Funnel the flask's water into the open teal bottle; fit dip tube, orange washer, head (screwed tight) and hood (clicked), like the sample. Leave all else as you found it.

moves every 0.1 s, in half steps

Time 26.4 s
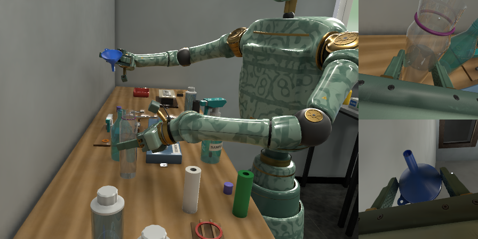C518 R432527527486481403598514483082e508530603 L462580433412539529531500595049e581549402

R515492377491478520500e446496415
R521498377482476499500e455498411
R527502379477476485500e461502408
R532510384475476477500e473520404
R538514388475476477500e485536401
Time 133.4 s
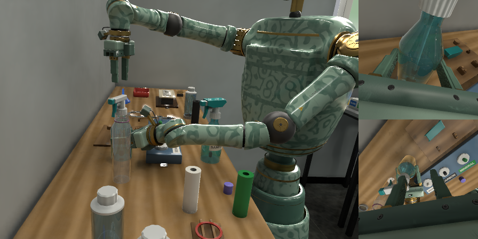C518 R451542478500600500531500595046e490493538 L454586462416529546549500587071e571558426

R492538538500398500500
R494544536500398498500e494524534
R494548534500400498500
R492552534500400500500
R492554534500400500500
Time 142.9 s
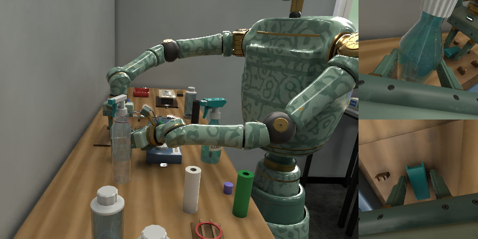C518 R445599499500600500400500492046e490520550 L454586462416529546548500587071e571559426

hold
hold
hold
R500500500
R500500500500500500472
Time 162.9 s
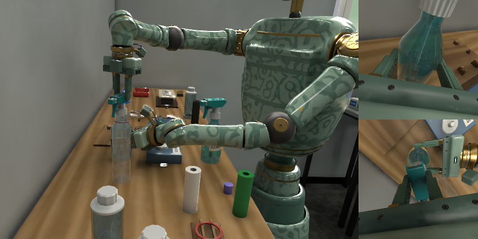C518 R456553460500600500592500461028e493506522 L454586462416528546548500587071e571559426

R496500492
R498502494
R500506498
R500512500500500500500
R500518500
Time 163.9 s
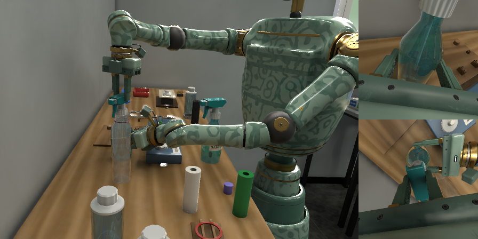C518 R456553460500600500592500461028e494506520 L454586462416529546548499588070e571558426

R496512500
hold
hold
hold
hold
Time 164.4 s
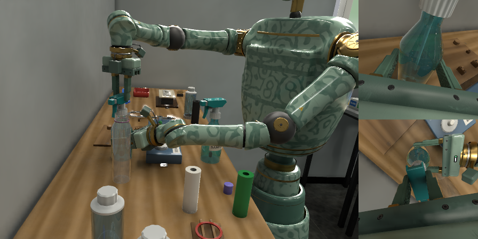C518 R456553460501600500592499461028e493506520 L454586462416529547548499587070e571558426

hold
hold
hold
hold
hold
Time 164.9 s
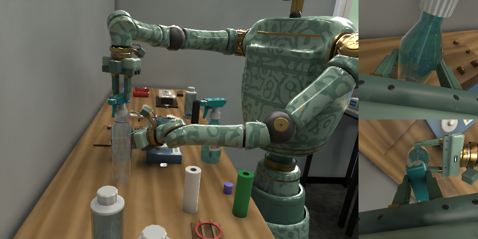C518 R456553460501600500592499461028e493506520 L454586462416529547549499587070e571558426

hold
hold
R498506500
R500502502
R500498502
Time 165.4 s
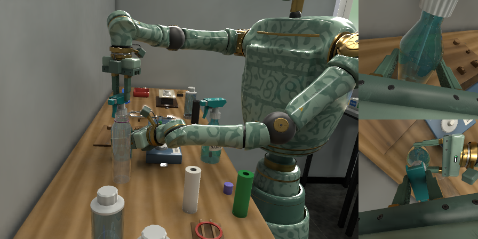C518 R456553460501600500592499461028e493506521 L454586462416529547549499587070e571559426

R500494500
R500492500
R500490500
hold
hold
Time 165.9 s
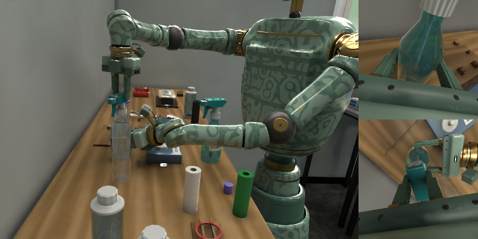C518 R455553460500600500592499461028e493506521 L454586462416528547549499587070e571558426

hold
hold
R502494500
hold
hold
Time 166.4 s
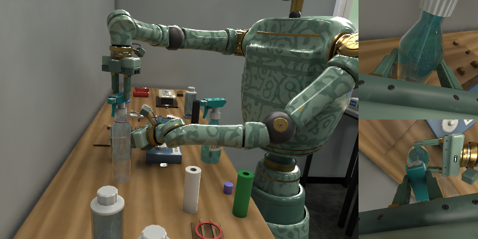C518 R455552460500600500592500460028e493506521 L454586462416528547549499587071e571558426

L502502500498500500504
hold
hold
hold
hold
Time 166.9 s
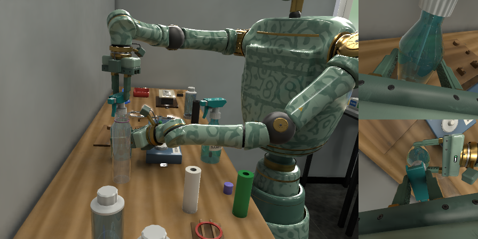C518 R455552460500600500592500461028e493506521 L454586462416528547549499587071e571558426

hold
hold
hold
hold
hold
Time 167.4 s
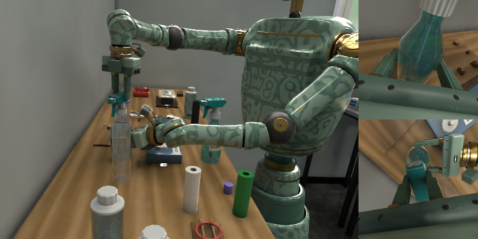C518 R455552460500600500592500461028e493506521 L454586462416528547549499587071e571558426

hold
hold
hold
hold
hold
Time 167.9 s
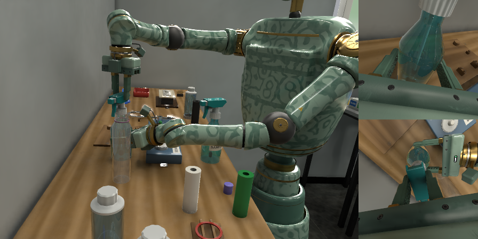C518 R455552460500600500592500461028e493506521 L454586462416528547549499587071e571558426

hold
hold
hold
hold
hold
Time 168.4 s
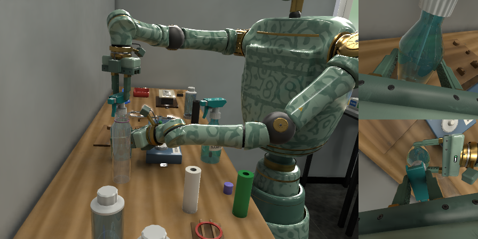C518 R455552460500600500592500461028e493506521 L454586462416528547549499587071e571558426

hold
hold
hold
hold
hold
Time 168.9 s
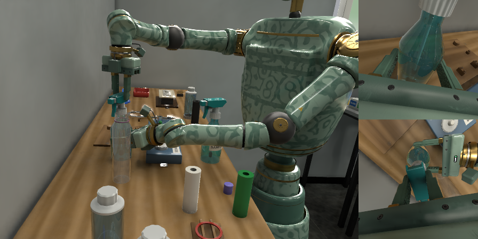C518 R455552460500600500592500461028e493506521 L454586462416528547549499587071e571558426

hold
hold
hold
hold
hold
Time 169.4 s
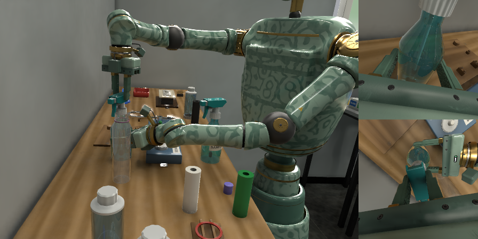C518 R455552460500600500592500461028e493506521 L454586462416528547549499587071e571558426

hold
hold
hold
hold
hold
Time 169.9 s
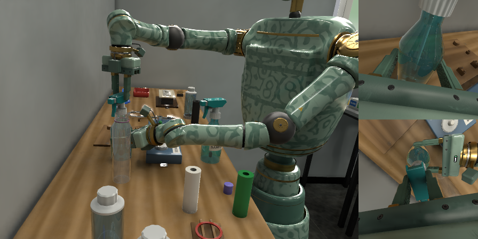C518 R455552460500600500592500461028e493506521 L454586462416528547549499587071e571558426

hold
hold
hold
hold
hold
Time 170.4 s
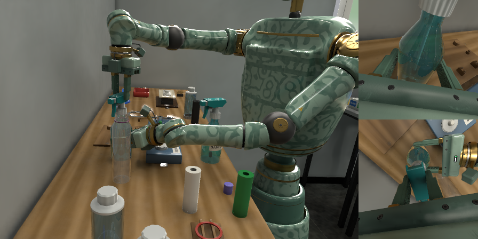C518 R455552460500600500592500461028e493506521 L454586462416528547549499587071e571558426

hold
R502498500500500500532 L502502500498500500529
R502500500
hold
R500498502 L506498496
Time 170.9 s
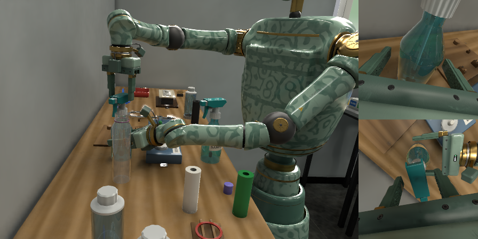C518 R455552460500600500592500461060e493506521 L454586462416529547549500587100e571558426

R500480502 L533490480
R502460502 L566476461
R501444512 L582446458e578532422
R496442530 L576418470500500500500
R486450567 L555400477
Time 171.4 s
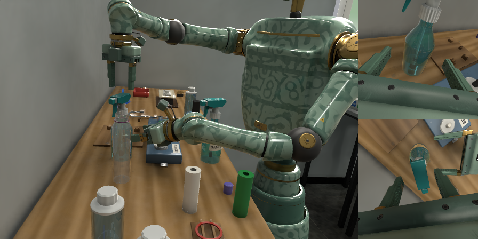C518 R455542462500600500592500461060e493500523 L469577455416529547549500587100e585564411

R479466599 L535392478
R478486611 L521396481
R478500611e489510602 L515406485
R483506599e495514588 L508446492
R485504585e498508570 L502476496
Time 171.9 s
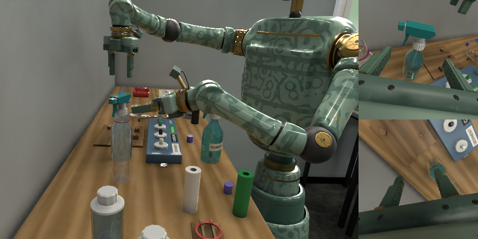C518 R450539489500600499592500461060e489499548 L475554451417529547549500587100e587560402

R491502550
R497500518 L502498500
hold
hold
R502498500
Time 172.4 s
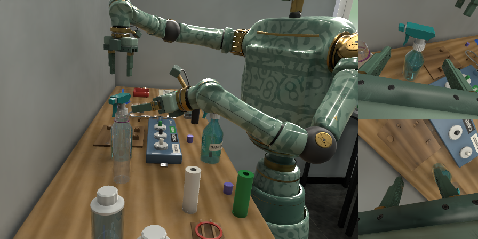C518 R448539495500600500592500461060e489500553 L475554450417529547549500587100e586560402

hold
hold
hold
hold
hold
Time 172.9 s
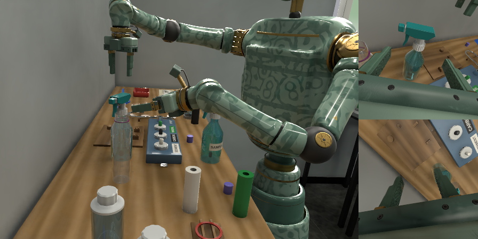C518 R448539495500600500592500461060e489500553 L475554450417529547549500587100e586560402

hold
hold
hold
hold
hold
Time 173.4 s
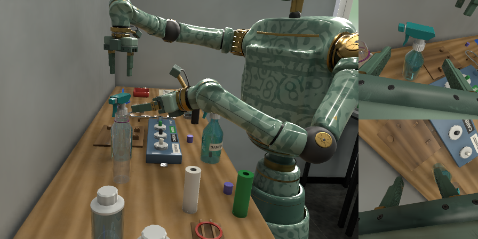C518 R448539495500600500592500461060e489500553 L475554450417529547549500587100e586560402

hold
hold
hold
hold
hold
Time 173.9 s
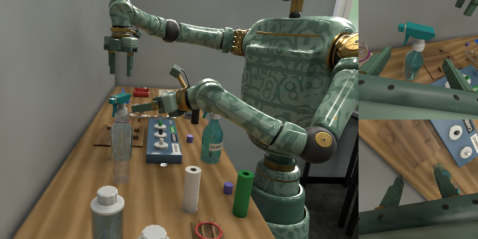C518 R448539495500600500592500461060e489500553 L475554450417529547549500587100e586560402

hold
hold
hold
hold
hold
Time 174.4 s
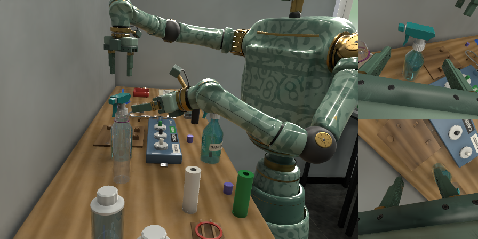C518 R448539495500600500592500461060e489500553 L475554450417529547549500587100e586560402

hold
hold
hold
hold
hold
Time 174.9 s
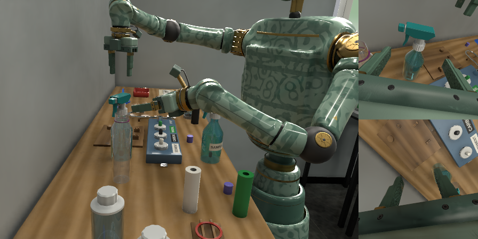C518 R448539495500600500592500461060e489500553 L475554450417529547549500587100e586560402

done
